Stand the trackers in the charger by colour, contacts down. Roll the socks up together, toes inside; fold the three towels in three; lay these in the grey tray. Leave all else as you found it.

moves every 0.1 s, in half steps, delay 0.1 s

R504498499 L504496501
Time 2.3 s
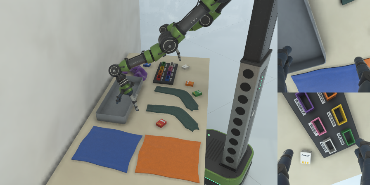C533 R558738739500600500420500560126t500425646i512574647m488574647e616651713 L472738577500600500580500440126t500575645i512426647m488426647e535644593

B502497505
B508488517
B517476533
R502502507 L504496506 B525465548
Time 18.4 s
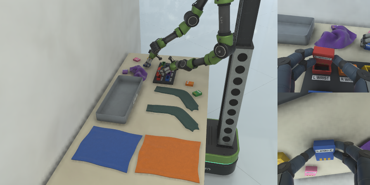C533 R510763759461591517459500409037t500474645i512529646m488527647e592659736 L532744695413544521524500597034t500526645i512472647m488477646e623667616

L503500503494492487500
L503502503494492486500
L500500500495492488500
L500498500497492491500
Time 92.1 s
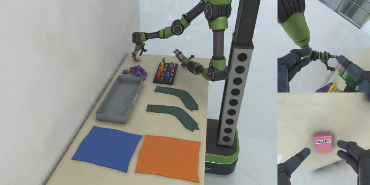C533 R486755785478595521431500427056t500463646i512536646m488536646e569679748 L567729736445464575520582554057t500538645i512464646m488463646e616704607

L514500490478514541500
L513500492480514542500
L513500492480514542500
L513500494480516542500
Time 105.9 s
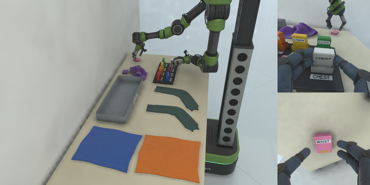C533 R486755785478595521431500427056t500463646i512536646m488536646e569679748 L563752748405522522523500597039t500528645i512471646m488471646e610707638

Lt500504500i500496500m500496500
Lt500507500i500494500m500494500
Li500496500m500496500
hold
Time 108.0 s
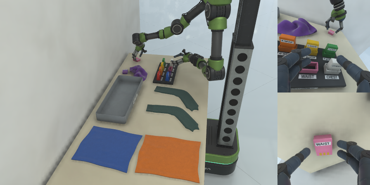C533 R486758785478595521431500428056t500463646i512536646m488536646e568678748 L561740731418535545537474589053t500536645i512465646m488466646e612704609

L485482462506510481500
R502500501 L490484474504506487500
L490488478504504489500
R502500501 L491492476499504489500
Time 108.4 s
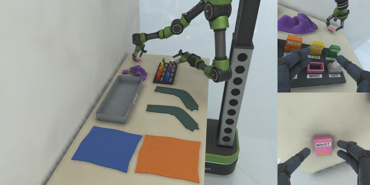C533 R486758785478595521431500427056t500463646i512536646m488536646e568678748 L559737724425542551539466585053t500536645i512465646m488466646e619701601

L489492475500504487500
R503500499 L484488463499504483500
R503502499 L479484449498502474500
R504504499 L473480435495502469500
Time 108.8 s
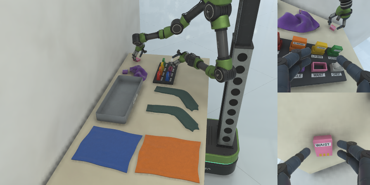C533 R486758785478595521431500427056t500463646i512536646m488536646e568677748 L557736721429547553539463584053t500536645i512465646m488466646e624700599

L471480426493500464500
R502502501 L471480421489498463500
R502502501 L471482419487496462500
R502504501 L470482417485492462500
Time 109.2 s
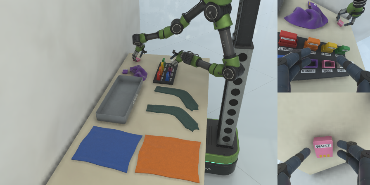C533 R486759785478595521431500427056t500463646i512536646m488536646e568677748 L552733708441563551531459586053t500536645i512465646m488466646e636698600

L471482415481490462500
R503504499 L473484414479488462500
R503502499 L476486412478486464500
R503502499 L478486411476484463500
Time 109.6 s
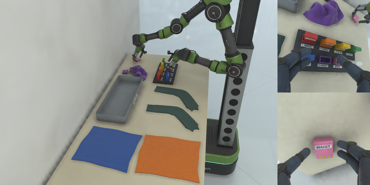C533 R486760785478595521431500427056t500463646i512536646m488536646e567676748 L547731694455579542518462591053t500536645i512465646m488466646e644698609

R502502501 L480488412476482465500
R502502501 L481488414475482467500
R502502501 L483490415475480467500
R503502499 L485490415477478467500
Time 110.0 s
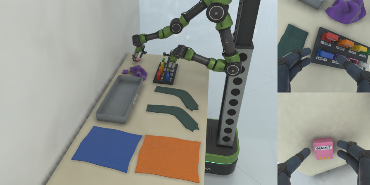C533 R487761785478595521431500427056t500463646i512536646m488536646e566676749 L544729679468591527502473596053t500536645i512465646m488466646e642700619

L488492414477476467500
R503502499 L490494413478474470500
L493494412480474470500
L496496415483472474500
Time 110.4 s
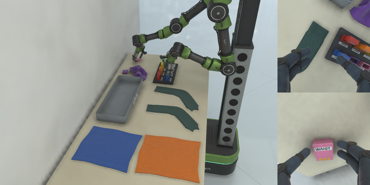C533 R486761785478595521431500427056t500463646i512536646m488536646e566675749 L542728664483598512485486598053t500536645i512465646m488466646e636703626

R502502501 L499498420486472477500
L502498427489474482500
L506500437490476484500
R504502499 L509500446493480489500
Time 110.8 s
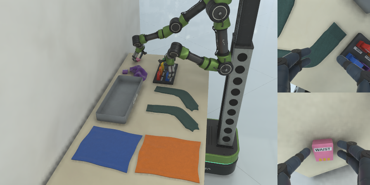C533 R486762785478595521431500427056t500463646i512536646m488536646e565675749 L542728651495600503469495595053t500536645i512465646m488466646e632704630

L508500454496482492500
R504502499 L508500463497484495500
L507500471499488496500
L507500479499490497500
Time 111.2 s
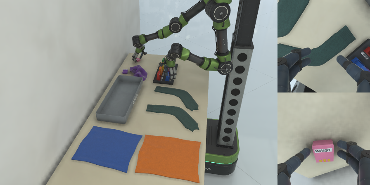C533 R486763785478595521431500427056t500463646i512536646m488536646e565674749 L543728643499600501459499591053t500536645i512465646m488466646e631704632

L506500487
L504500493
hold
hold
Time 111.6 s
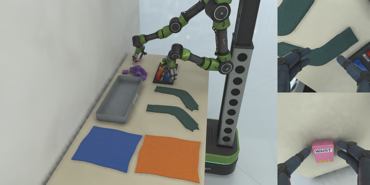C533 R486763785478595521431500427056t500463646i512536646m488536646e565674749 L544729641500600500456500590053t500536645i512465646m488466646e632704633

hold
hold
hold
R504498499
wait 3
Rt500505500i500495500m500495500
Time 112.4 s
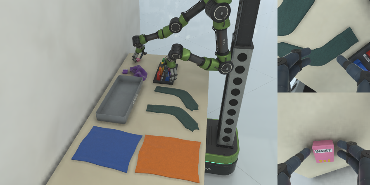C533 R487763785478595521431500427056t500463646i512536646m488536646e565674749 L544729641500600500456500590053t500536645i512465646m488466646e632704633

hold
Rt500505500i500495500m500495500
R504496499t500505500i500495500m500495500
Rt500505500i500495500m500495500
Rt500505500i500495500m500495500
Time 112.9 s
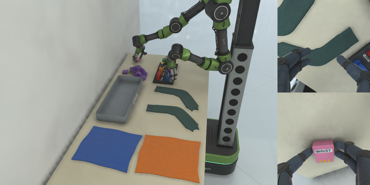C533 R487763785478595521431500427045t500469646i512530646m488530647e565675749 L544729641500600500456500590053t500536645i512465646m488466646e632704633

Rt500505500i500495500m500495500
Rt500503499i500498500m500498500
Rt500510497i500494498m500493498
Rt500516495i500489497m500488497
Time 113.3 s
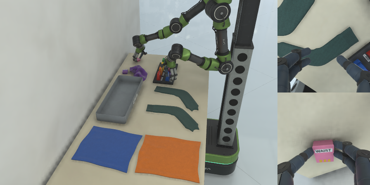C533 R487762785478595521431500427039t500472646i512527647m488527647e566675749 L544729641500600500456500590053t500536645i512465646m488466646e632704633

Rt500518494i500487496m500487496
Ri500486496m500486496
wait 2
R502492501
R503486499
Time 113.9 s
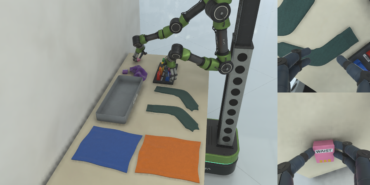C533 R487762785478595521431500427037t500474645i512527646m488527647e566675749 L544729641500600500456500590053t500536645i512465646m488466646e632704633

R505470497
R508456496
R516440490
R522430484
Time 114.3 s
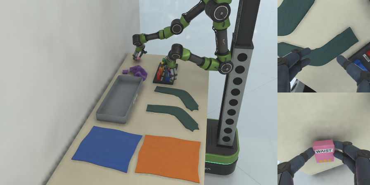C533 R487759785478595521431500427037t500474645i512527646m488527647e569678748 L544729641500600500456500590053t500536645i512465646m488466646e632704633

R533428477501500504500
R536432474501498509500
R540442473500498519500
R540452473499498529500
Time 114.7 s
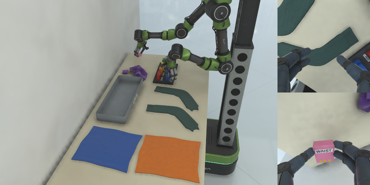C533 R491748781476595521431499427037t500474645i512527646m488527647e578687746 L544729641500600500456500590053t500536645i512465646m488466646e632704633

R545460472497496537500
R545464470493496540500
R548466467488496542500
R551466466485496541500
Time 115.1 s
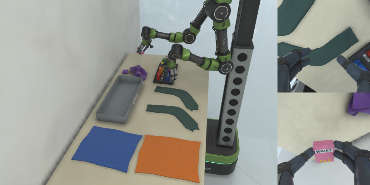C533 R497740777459589519434485426037t500474645i512527646m488527647e594697743 L544729641500600500456500590053t500536645i512465646m488466646e632704633

R553470467481496540500
R551472466477496539500
R551478466475496538500
R551480466473498538500
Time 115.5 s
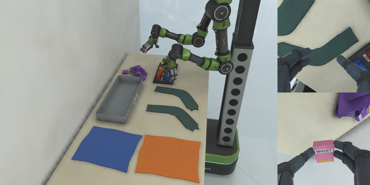C533 R505735771439579510442464427037t500474645i512527646m488527647e612704741 L544729641500600500456500590053t500536645i512465646m488466646e632704633

R550482468472498535500
R548484467468500534500
R546486469467502531500
R546488469465504531500
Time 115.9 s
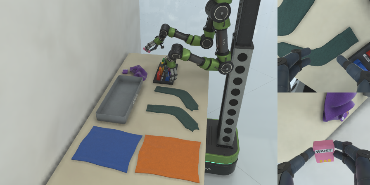C533 R512732765424565498452442434037t500474645i512527646m488527647e628707740 L544729641500600500456500590053t500536645i512465646m488466646e632704633

R543490470464506528500
R543492470464506526500
R541494471463508524500
R541494471463510524500
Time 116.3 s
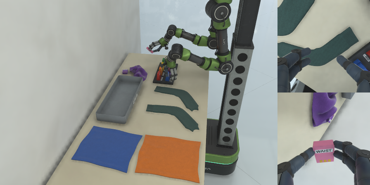C533 R519730760414550489461423449037t500474645i512527646m488527647e642707737 L544729641500600500456500590053t500536645i512465646m488466646e631704633

R538496472461512523500
R538496474462512521500
R535498476460512519500
R533498475460514519500
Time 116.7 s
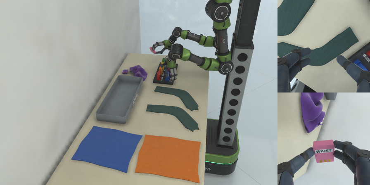C533 R525729755408536485470410470037t500474645i512527646m488527647e652705733 L544729641500600500456500590053t500536645i512465646m488466646e631704633

R533500477459514516500
R533500477459514516500
R531500476460514514500
R531500476460516514500t500516496i500485496m500485496
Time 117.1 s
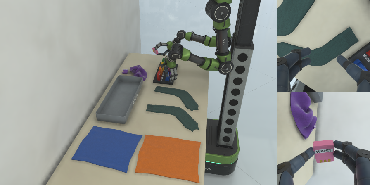C533 R530729751404523486477403493037t500474645i512527646m488527647e661703729 L544729641500600500456500590053t500536645i512465646m488466646e631704633

R528502478460516512500
R528502479460516512500
R528502479460516512500
R528502479458516512500
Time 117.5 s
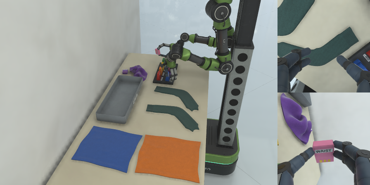C533 R534729748401513490485403517037t500473645i512527646m488527647e668700727 L544729641500600500456500590053t500536645i512465646m488466646e631704633

R528504479459516510500
R526504479459516510500
R526504479458516507500
R526504479458516507500
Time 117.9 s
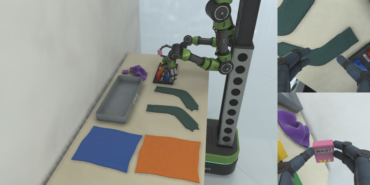C533 R538730744400506498494409541037t500473645i512527646m488527647e674698725 L544729641500600500456500590053t500536645i512465646m488466646e631704633

R526504479458516505500
R526504479458514505500
R525504481458514505500
R523506480457514503500
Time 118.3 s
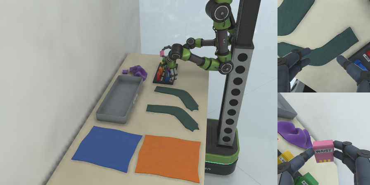C533 R542730741400503506501421561037t500473645i512527646m488527647e679695726 L544729641500600500456500590053t500536645i512465646m488466646e631704633

R523506480457514503500
R523506480458514501500
R525506481458514501500
R523506480458514499500
